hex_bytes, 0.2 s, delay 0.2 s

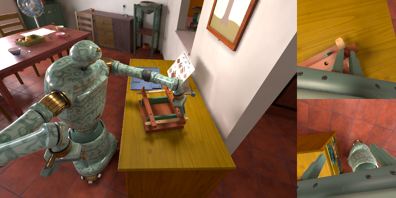R -276 621 295, 0 100 0, -99 0 -15, 110. L 269 683 694, 35 92 -17, -46 1 -89, 14. Base. Camera 851, 4 64 77, 100 -6 0

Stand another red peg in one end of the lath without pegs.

8008008008008008000007ED80B81B800800800FFF800800800
